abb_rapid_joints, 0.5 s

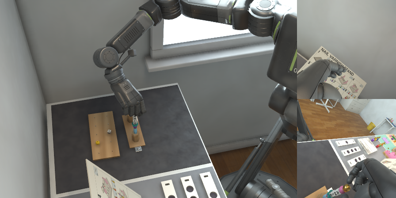R joints 74 73 -91 77 128 -75 -99, 392 -429 159, 0 1 -100, -3 100 1, 12, tips 17 28 106, 17 66 108, 7 43 74, -10 40 66, -21 39 60. L joints 31 29 -10 105 83 -56 50, 511 105 387, -5 -98 -18, -100 5 1, 96, tips 15 12 123, 21 -106 124, 4 -106 125, -13 -107 122, -28 -104 102. Torso joints 356. Base. Camera 944 234 1088, -48 -51 -71, -73 69 0
T_ROB_R: MoveAbsJ [74.5,73.4,-91.3,76.7,128.1,-75.4,-99.1], vmax, fine, tool0;
T_ROB_R: g_MoveTo 12.0;
T_ROB_R: Set_thumb [17.3,27.7,106.2];
T_ROB_R: Set_index [17.5,65.9,108.1];
T_ROB_R: Set_middle [6.5,43.4,74.2];
T_ROB_R: Set_ring [-9.6,40.5,66.2];
T_ROB_R: Set_little [-21.2,39.3,59.8];
T_ROB_L: MoveAbsJ [31.1,29.4,-10.5,104.6,83.0,-56.0,50.5], vmax, fine, tool0;
T_ROB_L: g_MoveTo 96.0;
T_ROB_L: Set_thumb [15.0,12.0,123.1];
T_ROB_L: Set_index [21.1,-105.6,124.2];
T_ROB_L: Set_middle [4.0,-106.2,125.3];
T_ROB_L: Set_ring [-12.6,-106.9,121.5];
T_ROB_L: Set_little [-28.2,-104.4,102.2];
Set_torso [356.4];
Set_base [0.0,0.0,0.0];

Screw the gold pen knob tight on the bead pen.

T_ROB_R: MoveAbsJ [79.5,58.5,-95.0,67.3,113.2,-104.1,-141.1], vmax, fine, tool0;
T_ROB_R: g_MoveTo 12.3;
T_ROB_R: Set_middle [6.6,43.4,74.3];
T_ROB_R: Set_ring [-9.6,40.1,65.9];
T_ROB_R: Set_little [-20.9,39.1,59.5];
T_ROB_L: MoveAbsJ [31.5,29.5,-10.5,104.8,82.8,-56.2,51.1], vmax, fine, tool0;
Set_torso [353.1];
Set_base [0.0,0.2,0.0];
